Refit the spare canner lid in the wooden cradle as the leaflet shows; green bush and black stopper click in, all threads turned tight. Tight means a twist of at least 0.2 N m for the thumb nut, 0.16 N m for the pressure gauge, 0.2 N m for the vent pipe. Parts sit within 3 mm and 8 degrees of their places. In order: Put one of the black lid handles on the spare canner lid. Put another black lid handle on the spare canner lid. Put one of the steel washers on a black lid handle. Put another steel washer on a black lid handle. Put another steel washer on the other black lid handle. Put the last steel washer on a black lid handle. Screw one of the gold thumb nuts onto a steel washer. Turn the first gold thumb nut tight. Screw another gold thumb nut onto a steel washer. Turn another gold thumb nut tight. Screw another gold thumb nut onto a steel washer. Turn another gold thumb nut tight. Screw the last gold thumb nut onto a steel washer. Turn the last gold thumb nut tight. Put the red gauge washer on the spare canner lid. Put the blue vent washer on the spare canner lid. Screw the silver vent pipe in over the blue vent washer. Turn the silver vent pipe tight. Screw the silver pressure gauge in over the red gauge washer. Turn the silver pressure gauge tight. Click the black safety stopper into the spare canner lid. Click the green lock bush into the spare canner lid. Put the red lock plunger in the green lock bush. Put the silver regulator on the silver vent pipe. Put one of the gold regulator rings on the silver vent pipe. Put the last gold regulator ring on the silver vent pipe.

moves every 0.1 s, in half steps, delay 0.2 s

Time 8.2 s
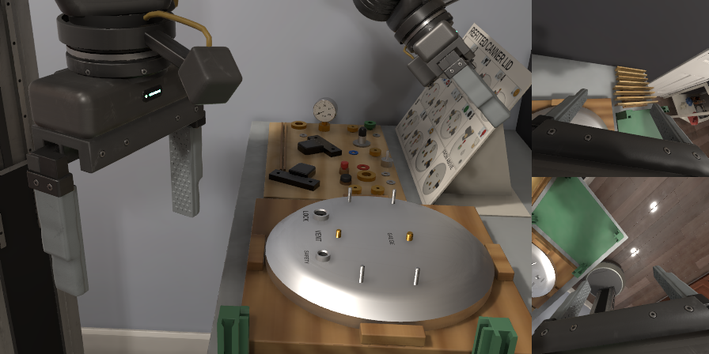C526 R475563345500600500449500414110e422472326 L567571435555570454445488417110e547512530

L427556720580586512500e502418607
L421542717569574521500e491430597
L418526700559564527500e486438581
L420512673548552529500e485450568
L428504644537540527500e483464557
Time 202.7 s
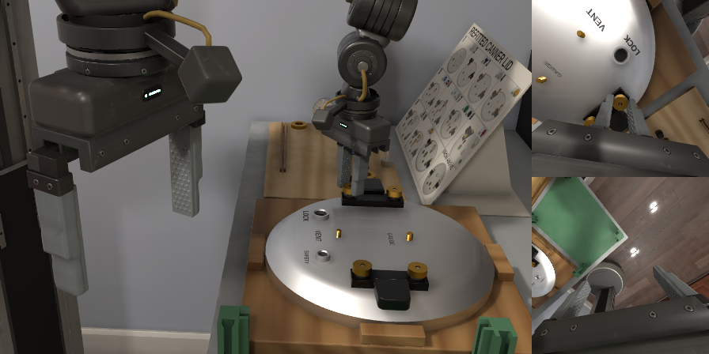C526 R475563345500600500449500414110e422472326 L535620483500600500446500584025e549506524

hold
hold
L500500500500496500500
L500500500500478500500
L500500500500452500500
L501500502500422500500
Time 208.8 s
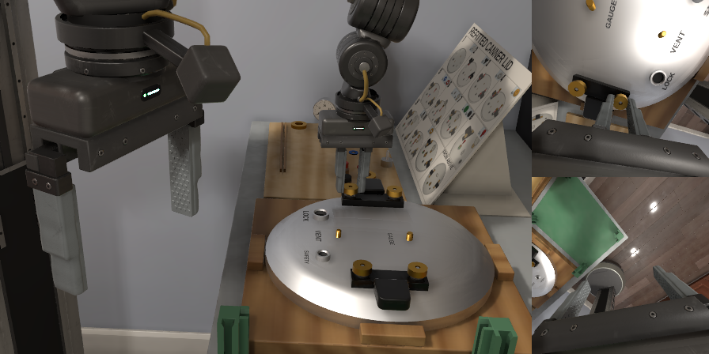C526 R475563345500600500449500414110e422472326 L535620483500600500401500516023e548508526

L499502498500594500500
L499502498500570500500
L499502498500540500500
hold
hold
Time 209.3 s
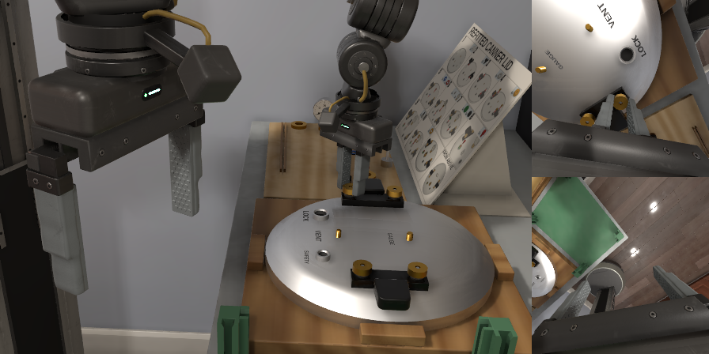C526 R475563345500600500449500414110e422472326 L535620483500600500445500583023e548507525

hold
L500500500500500500500
hold
hold
hold
L500500500500500500510
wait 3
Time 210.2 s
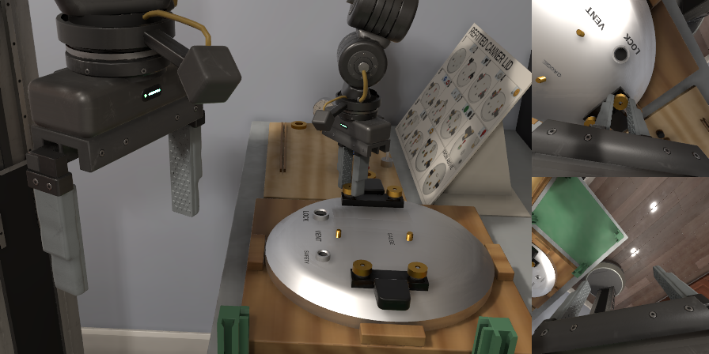C526 R475563345500600500449500414110e422472326 L535620483500600500446500584029e548507525

L500500500500490500500
L500500500500470500500
L500500500498442501500
L499500498498412501500
L498502501500394500500
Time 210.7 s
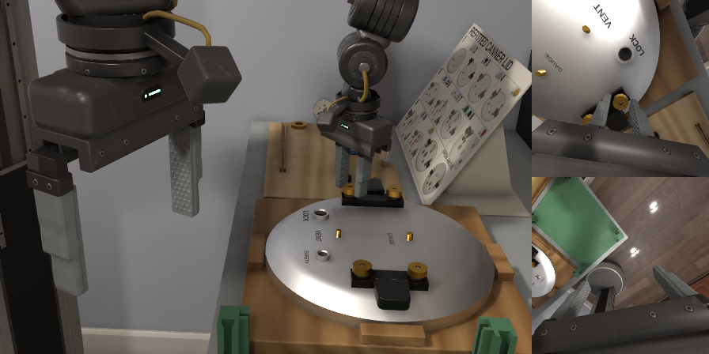C526 R475563345500600500449500414110e422472326 L535620483500600500431500572033e548508526

L500500500500384500500
L500500500500382500500
L500500500500382500500e494516513
L500500500502382499500
L500500500500382500500
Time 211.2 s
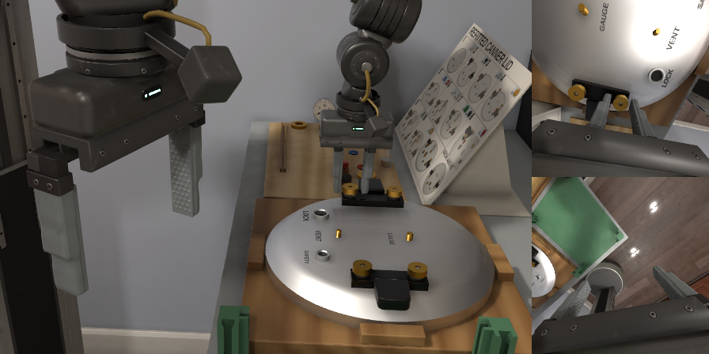C526 R475563345500600500449500414110e422472326 L535620483500600500401500483033e546514531

L498500501500382500500
L499500503500380500500
L500500500500382500500
L500500500500382500500
L500500500500380500500
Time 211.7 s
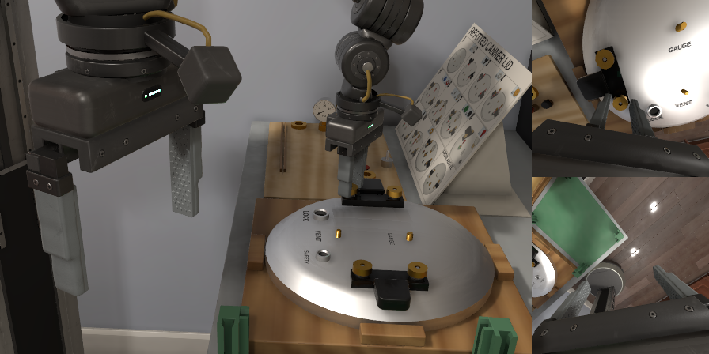C526 R475563345500600500449500414110e422472326 L535620483500600500472500404033e544519535

L500500500500380500500e491516508
L500502500501380502500
L499500498500382500500
L498500501500382500500
L500500500500384500500
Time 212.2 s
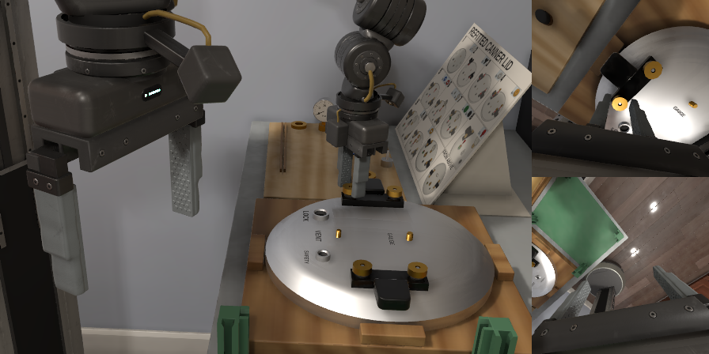C526 R475563345500600500449500414110e422472326 L535620483500600500560500420033e541524537

L500500500500382500500
L500500500500382500500e492516502
L500500500500380500500
L500500500500382500500
L500500500501382502500e499502498
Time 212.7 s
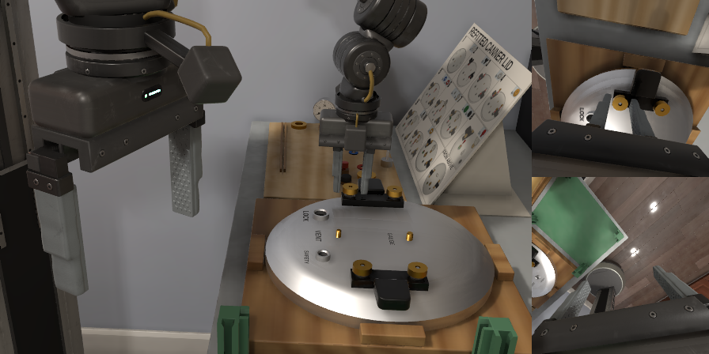C526 R475563345500600500449500414110e422472326 L535620483500600500600500509033e538529539

L498500501501382502500
L502498499500390500500
L498502501500412500500
L500500500500438500481
L498500501500468500500
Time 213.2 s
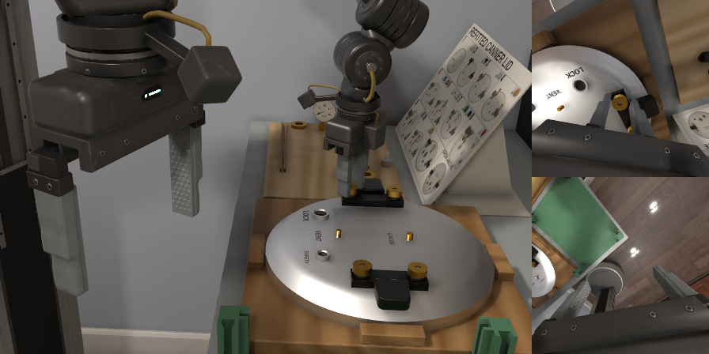C526 R475563345500600500449500414110e422472326 L535620483500600500552500585033e537531540

hold
hold
hold
hold
L500500500500508500500e505492497
L500500500500530500500
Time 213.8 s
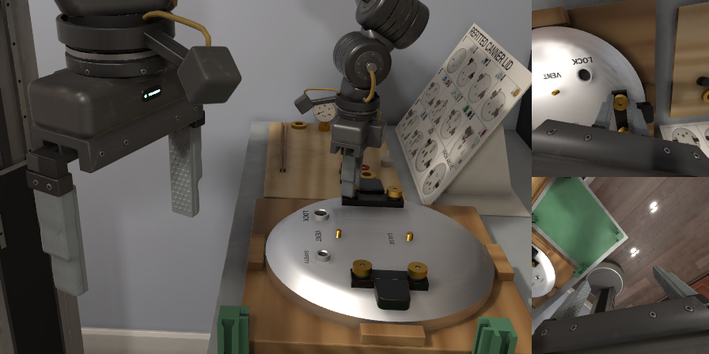C526 R475563345500600500449500414110e422472326 L535620483500600500539500592024e536532540

L500500500500558500500
L500500500500586500500
L500500500500606500500
L500500500500616500500
L500500500500620500500e514478492
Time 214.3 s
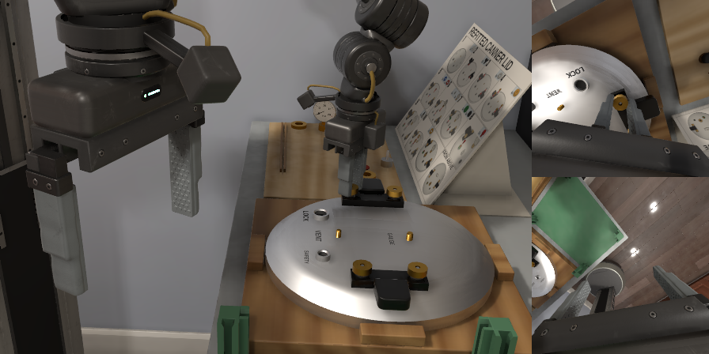C526 R475563345500600500449500414110e422472326 L535620483500600500575500566024e538529539

L500500500500620500500
L500500500500618500500
L500500500500618500500
L500500500500618500500
L500500500500620500500e513476490
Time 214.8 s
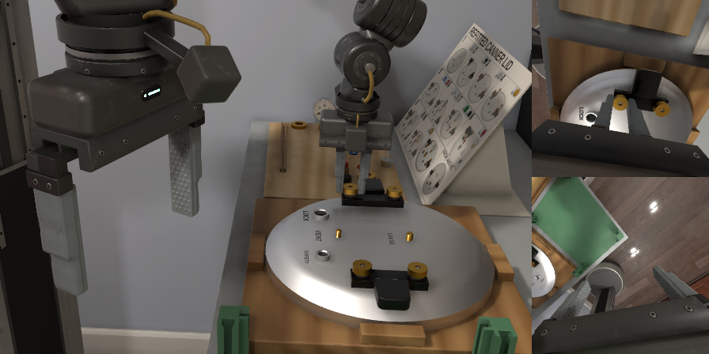C526 R475563345500600500449500414110e422472326 L535620483500600500596500471024e541525537

L500500500500620500500
L500500500500620500500
L500500500500620500500
L500500500500618500500
L500500500500606500500e511478487
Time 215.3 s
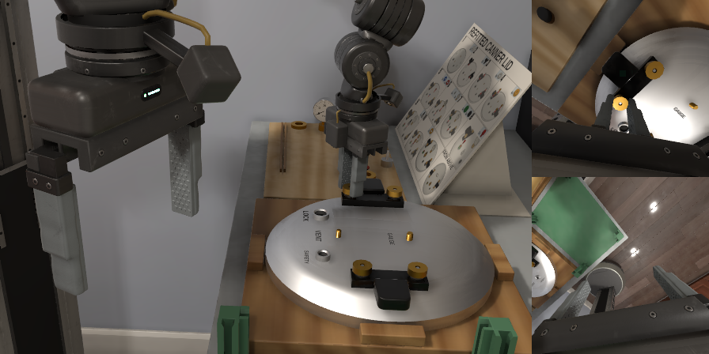C526 R475563345500600500449500414110e422472326 L535621483500600500524500403024e544520535

L500500500500580500500
L500500500500556500500
L500500500500542500500
L500500500500540500500
L500500500500538500500
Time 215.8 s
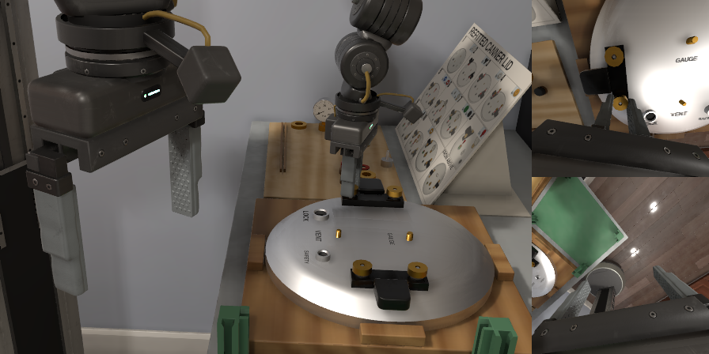C526 R475563345500600500449500414110e422472326 L535621483500600500451500413024e545516532

L500500500500550500500
L500500500500578500500
L500500500500604500500e508478483
L500500500500616500500
L500500500500618500500
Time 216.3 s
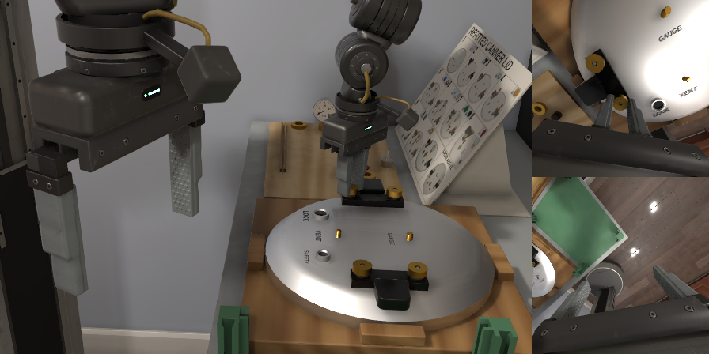C526 R475563345500600500449500414110e422472326 L535621483500600500412500453024e546513530

L500500500500618500500
L500500500500620500500
L500500500500620500500e504488488
L500500500500610500500
L500500500500590500500
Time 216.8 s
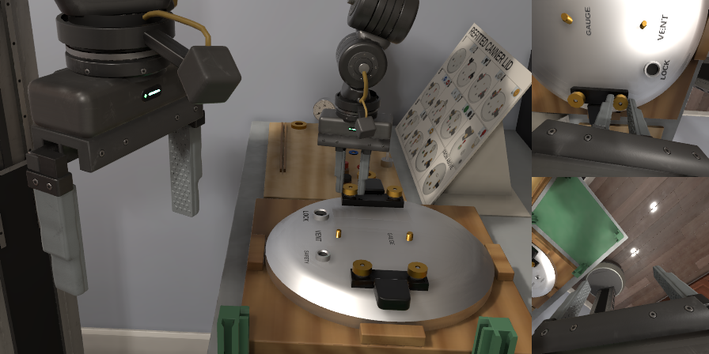C526 R475563345500600500449500414110e422472326 L535621483500600500409500541024e548508526

L500500500500562500500
L500500500500532500500
hold
hold
L500500500500500500510
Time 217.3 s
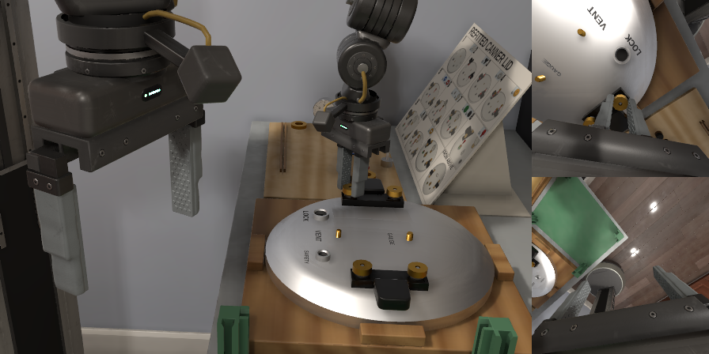C526 R475563345500600500449500414110e422472326 L535621483500600500446500584024e548507524

hold
hold
hold
L500500500500498500500
L500500500500480500500
L500500500500456500500
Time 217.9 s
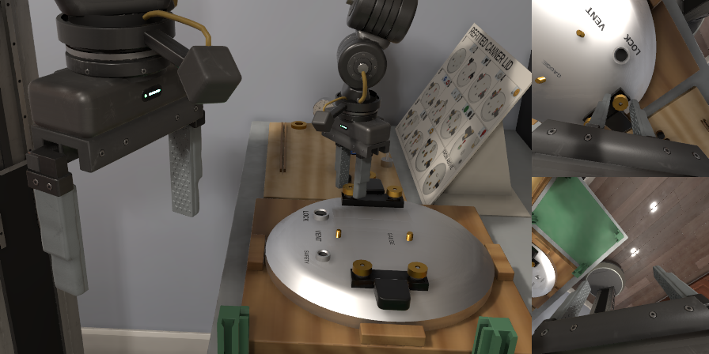C526 R475563345500600500449500414110e422472326 L535621483500600500446500584034e548507524

L500500500500426500500
L501500502500400500500
L500500500500384500500
L500498500500380500500
L498498501500380500500
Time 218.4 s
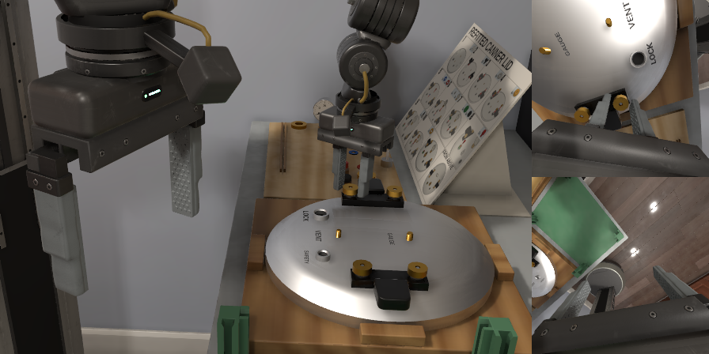C526 R475563345500600500449500414110e422472326 L535621483500600500405500532034e547511528

L500500500500380500500
L500500500500380500500e492518514
L501500502500380500500
L500500500500380500500
L498502501500380500500
